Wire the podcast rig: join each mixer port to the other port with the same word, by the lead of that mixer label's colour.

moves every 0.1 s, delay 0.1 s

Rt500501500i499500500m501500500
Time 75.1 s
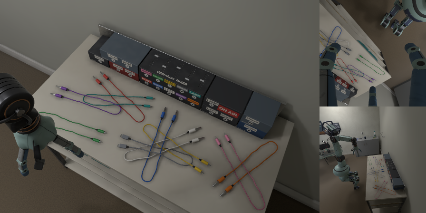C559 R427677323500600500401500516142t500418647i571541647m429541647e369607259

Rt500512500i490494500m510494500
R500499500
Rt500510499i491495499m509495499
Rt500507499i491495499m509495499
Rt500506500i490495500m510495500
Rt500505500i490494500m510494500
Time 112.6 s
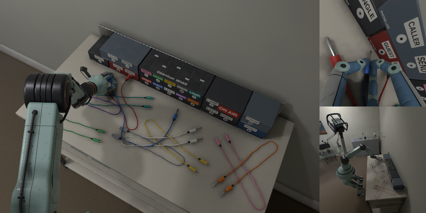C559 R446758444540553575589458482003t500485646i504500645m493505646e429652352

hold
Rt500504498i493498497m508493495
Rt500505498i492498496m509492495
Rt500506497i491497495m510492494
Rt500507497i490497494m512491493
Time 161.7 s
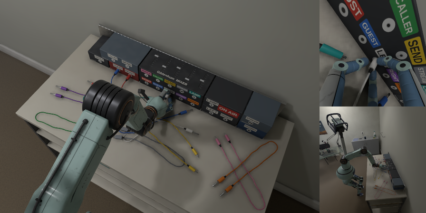C559 R510758419543545578587456478023t500480646i517509646m483510646e469649342

hold
R500499500
R499496498
R497492495
R496486491500501500500
R496481489499504500500
R498480489499508500500
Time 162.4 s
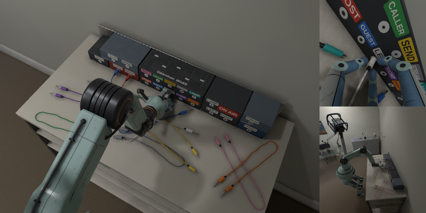C559 R509754417543545578587456477024t500480647i518510647m483510647e468645341

R500482489499513501500
R503485490499517501500
R504486491499519501500
R504487491499519501500
R505487491498519501500
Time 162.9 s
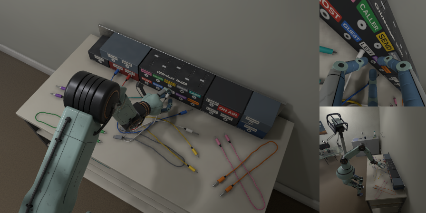C559 R510745411560547564579457458024t500480647i518510647m483510647e461636339

R505488490498519501500
R505490490499519501500
R505493489499519501500
R505496487499519502500
R506498485499520502500
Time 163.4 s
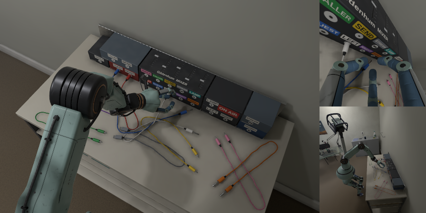C559 R513739405577550539561457434024t500480647i518510647m483510647e455633339

R507500485499520501500
R506501485499519501500
R506500485499519502500
R507500485500519502500
R507501486500519501500
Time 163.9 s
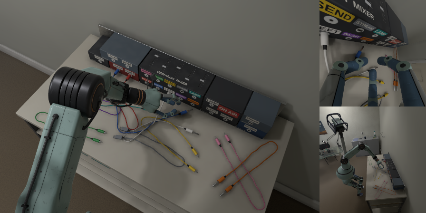C559 R517739396584553509536458417024t500480647i518510647m483510647e453636341

R507504488500519501500
R507508490500519502500
R507511492500519502500
R506514494500519501500
R506517495500516501500
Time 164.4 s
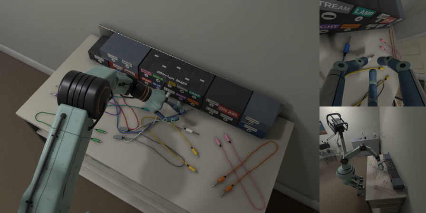C559 R521742389580556480506459409024t500480647i518510647m483510647e456644345

R505518496500513501500
R503515498500508501500
R501512499
hold
R500502500
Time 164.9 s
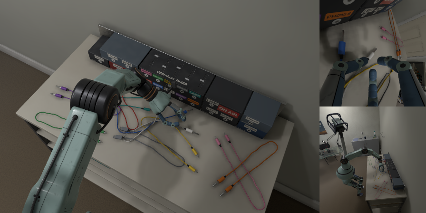C559 R523750387573558464488458410024t500480647i518510647m483510647e458657349

hold
hold
R505502497501500501500
R512505493503500503500
R518508489504500506500
R520511487504499508500
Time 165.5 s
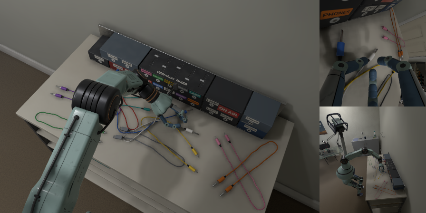C559 R525752386572560465489460409024t500480647i518510647m483510647e460656348

R516513490503499506500
R510514494
R504511498
R502507499t500505500i495498500m504497500
R501506499
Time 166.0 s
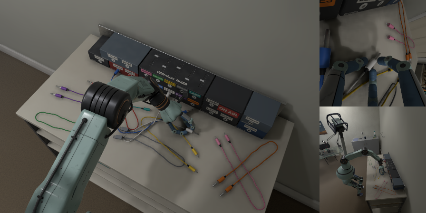C559 R532759382568567468493463407024t500480646i518510647m483510647e466656346

R500507499t500504501i495498500m504497500
Rt500498501i495497500m500499500
Rt500498501i499499500m500498500
Rt500502499i495497497m505494497
Rt500503499i495497497m506494497
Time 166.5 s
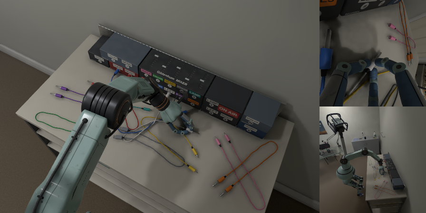C559 R532759382568566469493463407013t500487645i512507647m487510647e466657346

R500503498
R500500499
R499496499
R498491500
R497486502t500502499i501500500m504495498
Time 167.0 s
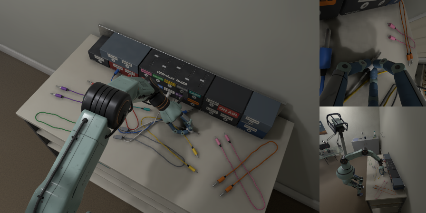C559 R532759382568567468493463407008t500487646i508504644m488509646e466656346

R495484503
R495486503
R495490502
R497495501
hold
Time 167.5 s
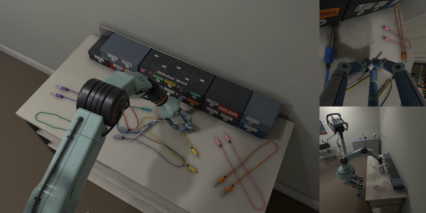C559 R530752383568567468493463407009t500486646i508504644m488509647e464651345

hold
hold
hold
R501499500500498501500
R502497499500494501500
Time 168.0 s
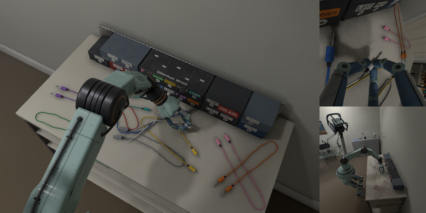C559 R529752383568567468493463407009t500486646i508504644m488509647e464651345

R504495499501489500500
R506493499501485500500
R507492498500483501500
R507492497500482501500
R507492498500481501500
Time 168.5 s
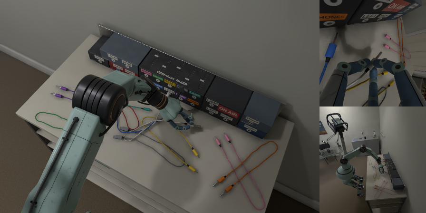C559 R532749383572567484514463408009t500486646i508504644m488509647e465642341

R507492498500481501500
R508494497500481501500
R509496497501481500500
R510497498501481500500
R511499498500481501500
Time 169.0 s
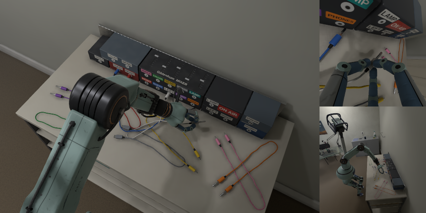C559 R536745382573568510545464419009t500486646i508504644m488509647e468632333

R512500498500481501500m504497498
R511501498500481501500i499500500m505497498
R510502498500481501500t500504498i498499499m506496497
R509504498500480500500t500505498i497499499m507495496
R509506498500480500500t500506498i497498498m508495496
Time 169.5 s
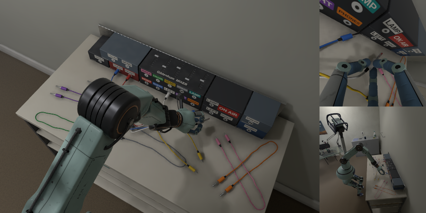C559 R541746382564569534571464440009t500486646i508504644m488509647e475628326

R508508499500480501500t500507497i497498498
R508508499500481501500t500508497i497498498m509494495
R508508499500481500500
R508509502500482500500i498499499m508493495
R508511505500484501500t500507496
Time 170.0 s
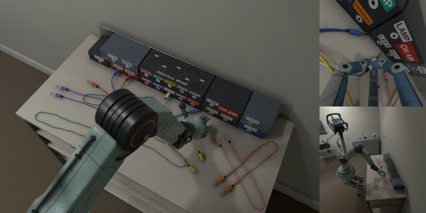C559 R546750381548570554588464468006t500487646i506503643m489509646e484631321

R509512508500490501500
R509511511500495500500
R506508511t500505497i502501501m505494497
R503504508
R502501504500499500500
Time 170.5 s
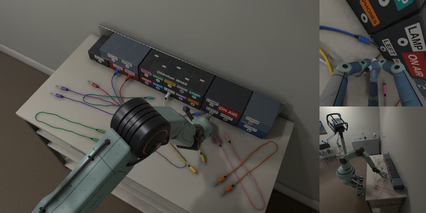C559 R550755386538570560592465483006t500487646i506503643m489509646e490638321

Rt500504498i502501501m503495498
Rt500504499i501501501m502495499
hold
hold
Rt500504498m504496498
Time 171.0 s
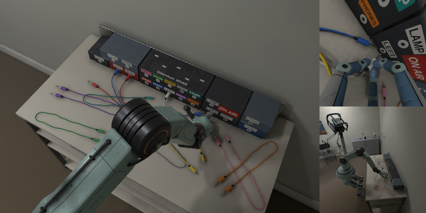C559 R550756387537570560592465484009t500486646i508504644m487508647e490639321

R499499501
R499498502
R500498504
R501499506
R503500506501498499500
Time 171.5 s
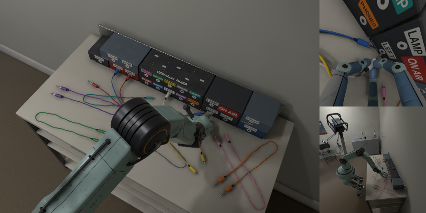C559 R550755388537570561592465484009t500486646i508505645m487508647e490639321

R505501506502495499500
R506502504502494499500m505497497
R503503502
R500503502501498499500
hold
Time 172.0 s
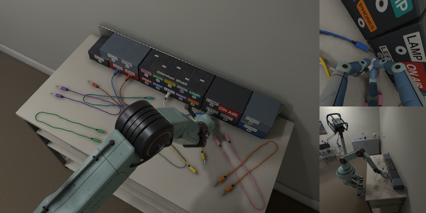C559 R552756391534569564593464489009t500486646i508505645m488508647e492642321

Rt500504498i498499499m506496497
Rt500505498i497498499m507495497
Rt500506497i496498498m508495496
R500502500502500499500t500503499i498499499m505497498
R499505499508501496500t500501500i500500499m501499500
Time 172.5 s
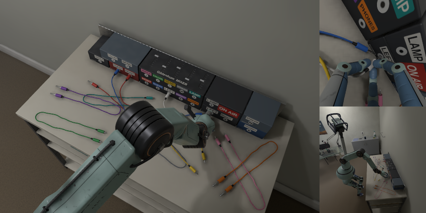C559 R552756391534567565592463490008t500487646i508504644m487509647e492642321

R499507498514501492500t500498500i502501500m498501500
R499507497516501490500t500498500
R500506497514501492500t500498500
R500504498508501495500i501500500
Rm500499500
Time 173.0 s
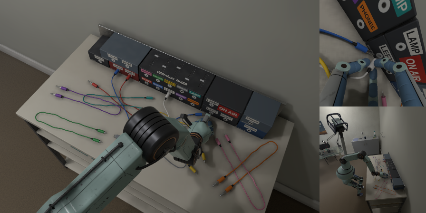C559 R551758390542547577588456480013t500485646i510506645m486510647e496650322

hold
Rt500504501i503502502m504497500
Rm504497500
Rt500502501m504497500
Rt500503498i496498499m504496498
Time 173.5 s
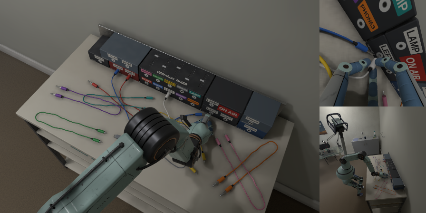C559 R551758390543545578587455478013t500487647i513507646m487508647e496651323

Rt500507496i491495496m509494495
Rt500508496i490495496m510493495
R500500500m509494495
hold
hold
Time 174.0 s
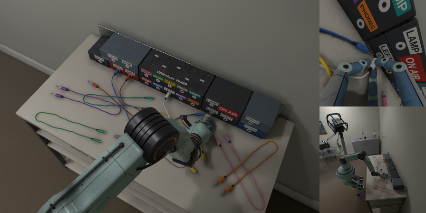C559 R551758390543545578587455478011t500487647i512506646m488508647e496651323

R501499500
Rt500513494i484492491m516490490
R502498500t500521488i476487483m525485482
R502498500t500524485i472484478m529483477
R503499502t500525484i470484476m530482475
R503500504t500524485i471484477m529482476
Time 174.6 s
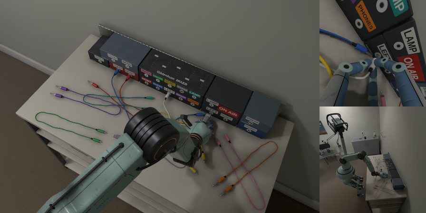C559 R552757390543545578587455478008t500489646i511506646m489508647e496650322

R504500507t500525483i469483474m531481473
R506501510t500528480i466481470m534479469
R508501512t500531478i464480466m537478465
R508500513
R508500513
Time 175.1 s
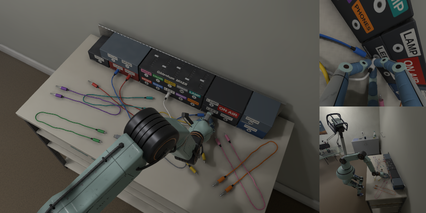C559 R553757393543545578587455478008t500489646i510505645m489507646e496652323

R508500513
R507500511
hold
hold
R502500504
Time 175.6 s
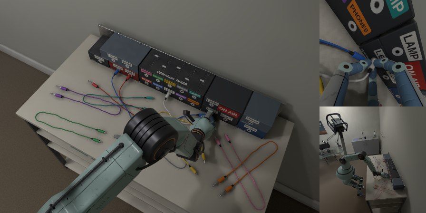C559 R555757395543545578587455478008t500489646i510505645m488507646e496653323

R499500501
R499500500
R499499499t500524484i471484476m530482475
Rt500509496i489494494m511493494
Rt500499500i501500500m499500500
Rt500497500i503501500m498501500
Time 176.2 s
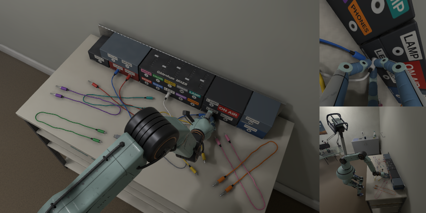C559 R554757395543544579587455478008t500489646i510506645m489508647e496652323

Rt500495500i505502500m496502500
R500500500t500493499i507504500m495502499
Rt500494500i505503501
Rt500495501
Rt500496501m499500500
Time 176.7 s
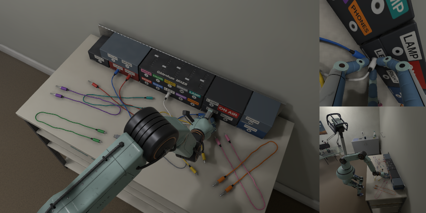C559 R554757395543545578587455478022t500481646i517509646m483510647e496652323

hold
Rt500497501i500501500
hold
hold
R498496498
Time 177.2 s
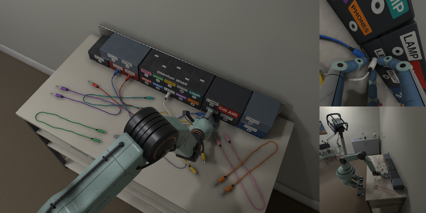C559 R554757395543545578587455478025t500479646i517510646m482510646e496652323

R496491495t500499501
R492485492499500501500t500501500
R485481489498501502500t500499500i503501500m498501500
R473478489495504503500
R462479491492506504500i502501500
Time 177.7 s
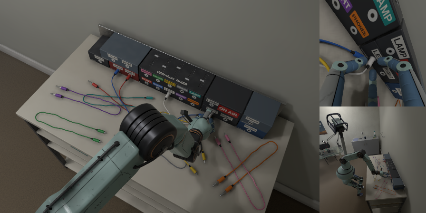C559 R550751391543547577587456478026t500478647i518511646m482511646e493644322

R454481492491507506500
R451482492490508507500
R449482492489508508500
R449483493490508509500
R451483493490508508500
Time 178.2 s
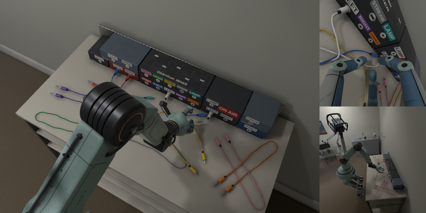C559 R527741385546563562588461474030t500477647i520511646m480511647e475622321

R455485494491508508500
R466489496493506506500
R477493497495503504500
R489497499
R497499500
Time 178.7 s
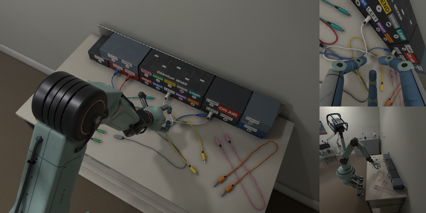C559 R507735381545575548589467468030t500477647i520511646m480511647e460610317

R499500500500500501500
R500500500
hold
R501501502t500506499i496498500m504498500
R505505508500498500500
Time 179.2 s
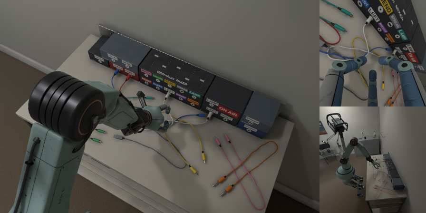C559 R505734381544576547589468468030t500477647i520511646m480511647e459610317

R511510516500495499500t500506500i496498500m504498500
R518516527501492499500t500504500i496497500m504497500
R523521535501489499500t500504500i496497500m504497500
R525524538501488499500t500505500i496497500m504497500
R524525537502489499500t500505500i496498500m505498500
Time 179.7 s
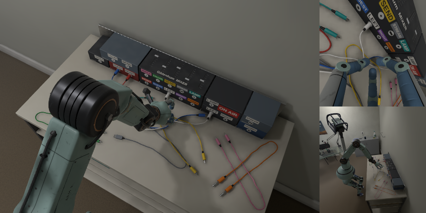C559 R511740390541576551591467476017t500484647i515509647m485509647e465618323

R520526532502491500500t500504500i495498500m505498500
R515528525501493500500t500502499i496498498m504498498
R509526515t500509496i488493494m511493494
R504524506t500503499i496497498m504497498
R500517501t500507497i491495495m509495495
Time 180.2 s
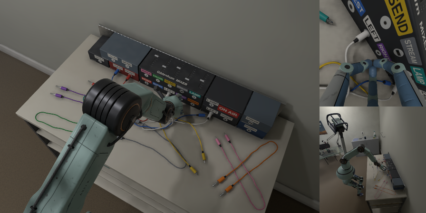C559 R521755408532575558594467491001t500491645i507504645m493504645e474636332

R498511498t500501499i498499499m502499499
R493505493t500499500i500500501m500501500
R489502487t500498502i502501502m498501502
R487502484
R487502483t500497502
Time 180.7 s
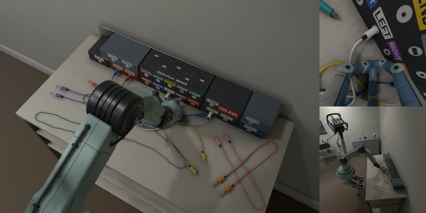C559 R519760405532574559594466491001t500493645i508505646m492505646e475639333

R486502482
R485502482t500496502
R485502483t500496502
R484502483t500495502
R484502483
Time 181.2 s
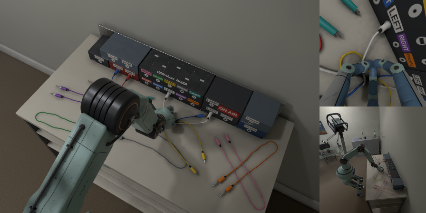C559 R512760396533574559594466491002t500492646i508505647m492505647e473634332

R484502483m499498500
R483502483t500495502
R485499484t500495502m498497500
R490491488m498497500
R496480493m498497500
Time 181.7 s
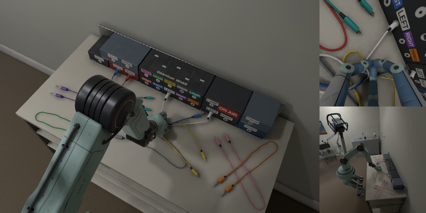C559 R505759390533574559594466490003t500490647i508505647m493506647e471631331

R498476496m499500500
R500477499t500499500m500501500
R500486500t500501500m501502500
Rt500503499
Rt500503499
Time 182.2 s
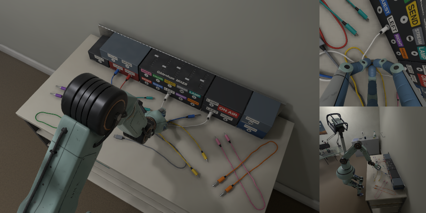C559 R504749388532574559594466491005t500487648i508505647m491504647e468622326

hold
Rt500496499i505503500m495503500
R501500501500502499500t500490500i509505500m491505500
R503500502501505499500t500491500
R505499503502510498500
R507499504503514497500
